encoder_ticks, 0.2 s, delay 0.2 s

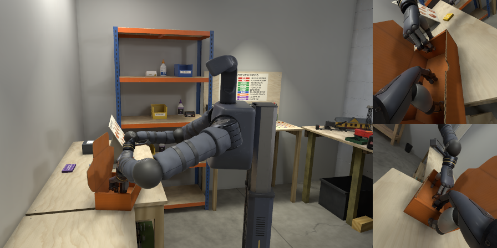R joints 51 34 -54 84 98 -69 -59, 532 -82 59, 0 20 -98, -2 98 20, 19, tips 15 30 123, 23 64 125, 6 64 124, -10 42 57, -22 41 52. L joints 72 40 -95 103 61 -39 11, 523 65 19, 9 2 -100, -51 86 -3, 56, tips 16 -11 124, 24 -82 126, 6 -82 126, -10 -40 67, -21 -39 60. Torso joints 717. Base. Camera 146 1227 607, 7 -98 -20, -100 -7 1
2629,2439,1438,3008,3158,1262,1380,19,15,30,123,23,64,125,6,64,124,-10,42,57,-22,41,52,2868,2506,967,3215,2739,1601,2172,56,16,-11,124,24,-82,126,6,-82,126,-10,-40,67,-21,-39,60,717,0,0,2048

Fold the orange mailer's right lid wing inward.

2696,2454,1416,3077,3099,1220,1532,56,15,12,124,23,82,125,6,82,125,-10,40,64,-21,40,57,2843,2508,964,3204,2718,1633,2177,41,24,-19,124,24,-82,126,6,-82,126,-10,-40,67,-21,-39,60,716,0,0,2048
